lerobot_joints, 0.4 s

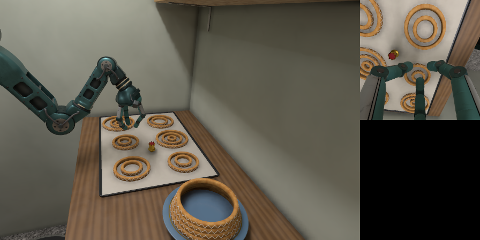R joints 22 24 121 -18 -107 -165, 451 -188 173, 0 -1 -100, -66 75 -1, 32, tips 0 -24 152, 21 12 153, -20 12 152. Torso joints 731. Base. Camera -3 -859 583, 68 60 -43, 68 -73 7
{"j1.pos": 22.3, "j2.pos": 24.1, "j3.pos": 120.9, "j4.pos": -17.9, "j5.pos": -107.0, "j6.pos": -164.8, "grip.pos": 21, "thumb_x.pos": 0.0, "thumb_y.pos": -24.4, "thumb_z.pos": 152.2, "index_x.pos": 21.1, "index_y.pos": 12.2, "index_z.pos": 152.6, "middle_x.pos": -20.5, "middle_y.pos": 11.8, "middle_z.pos": 152.1, "t1.pos": 731.4, "forward.pos": 0.0, "left.pos": 0.0, "turn_left.pos": 0.0}

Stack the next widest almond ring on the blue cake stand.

{"j1.pos": 6.8, "j2.pos": 22.8, "j3.pos": 125.5, "j4.pos": -19.3, "j5.pos": -110.5, "j6.pos": -164.8, "grip.pos": 21, "thumb_x.pos": 0.0, "thumb_y.pos": -25.2, "thumb_z.pos": 152.5, "index_x.pos": 20.4, "index_y.pos": 11.5, "index_z.pos": 152.1, "middle_x.pos": -20.5, "middle_y.pos": 11.7, "middle_z.pos": 151.8, "t1.pos": 731.4, "forward.pos": 0.0, "left.pos": 0.0, "turn_left.pos": 0.0}
